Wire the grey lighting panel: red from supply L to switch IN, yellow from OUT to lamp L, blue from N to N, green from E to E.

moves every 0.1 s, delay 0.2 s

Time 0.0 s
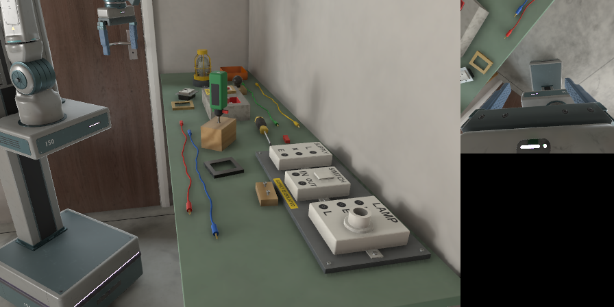C525 R417556556499600500449499414110e334484581

hold
B502500497
B506500491
B513500481
B520499469
B526499459
R500500498 B531499451
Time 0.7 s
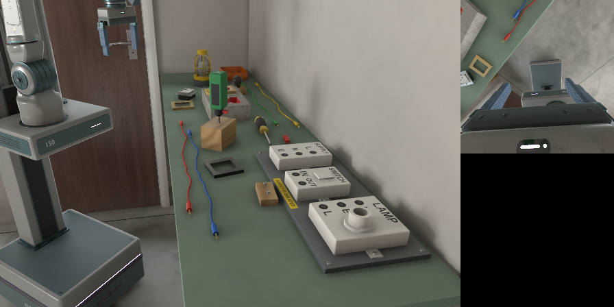C525 R419556552499600500446499416110e335484579

B537498446
B542498437
B546497431
B549497426
B552496421
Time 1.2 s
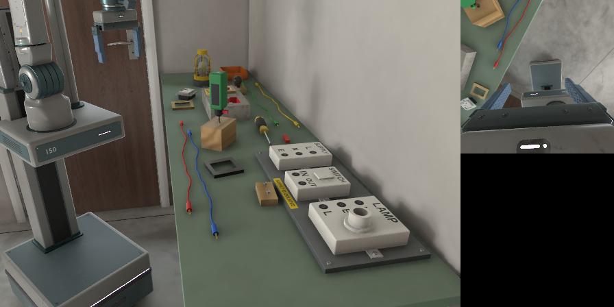C525 R425556522499600500431499428110e348484566

B555496418
B556495416
B557495416
R499500499 B556495416
B555495419
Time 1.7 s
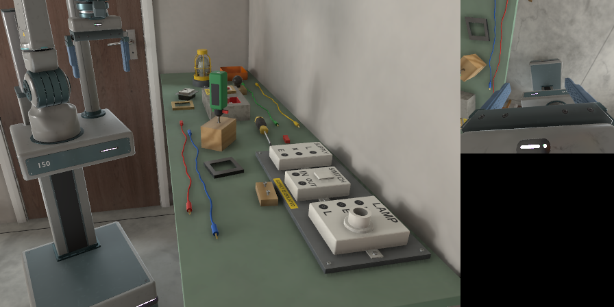C525 R424556481499600500414499448110e362484542

B553496421
B551496426
B548496431
R500500501 B544497435
B539497443
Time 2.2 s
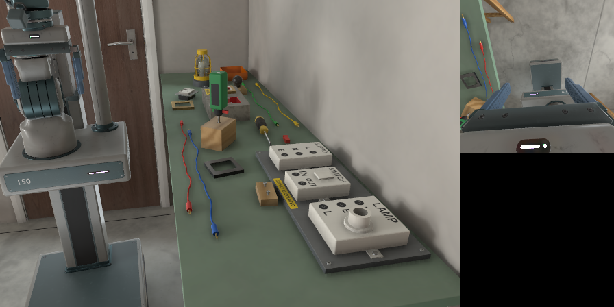C525 R408556434499600500402499478110e369484514

B534498451
B528498459
B523498468
B516499476
B510499486
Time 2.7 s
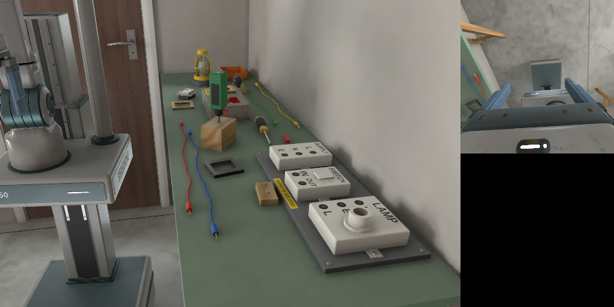C525 R393556410499600501400499496110e368484493

R501499501 B503499496
B500499502
R501500501 B500499509
B502499516
B503499525
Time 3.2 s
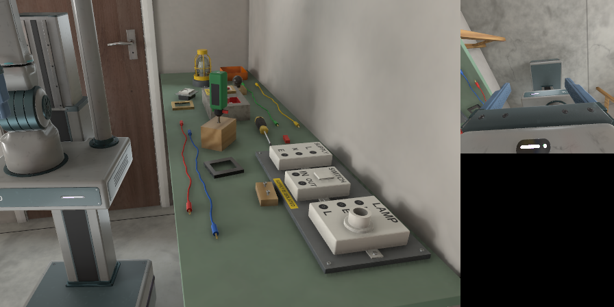C525 R390556405499600501400499500110e368484489

B504499533
B505499540
B505499547
R501500500 B506499553
B506499559
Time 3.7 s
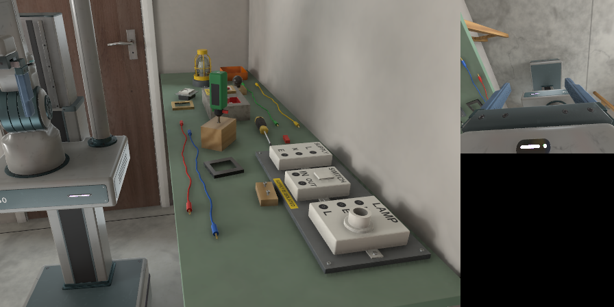C525 R398556406499600500400499491110e369484487

B507499565
B508500571
B509500575
B509500580
B509500584
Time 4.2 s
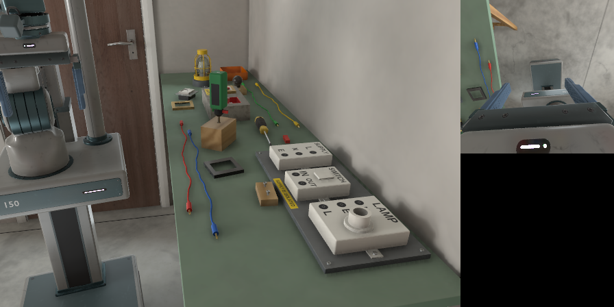C525 R419556412499600500404499470110e373484485

B509500588
B510500590
B510500592
B511500593
B511500595
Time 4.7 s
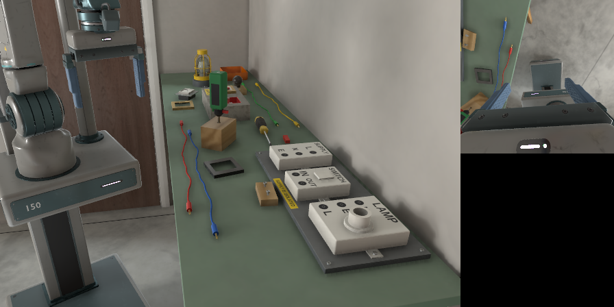C525 R446556428499600500419499442110e379484484

B511500595
B511500595
R500500501 B510500593
B510500592
B510500590
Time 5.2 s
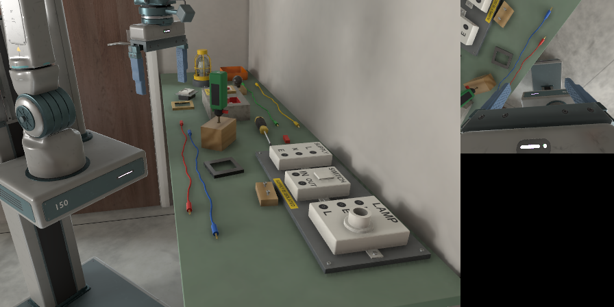C525 R467556452499600500441499419110e386484484

B510500586
B510500583
B509500579
B509500575
R500500499 B508499570
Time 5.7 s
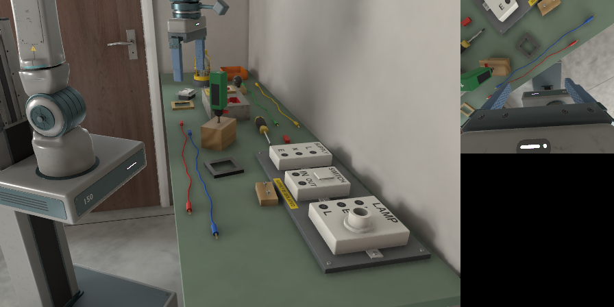C525 R478556477499600500465499406110e392484486

B508499563
B507499558
B506499551
B505499545
B505499537
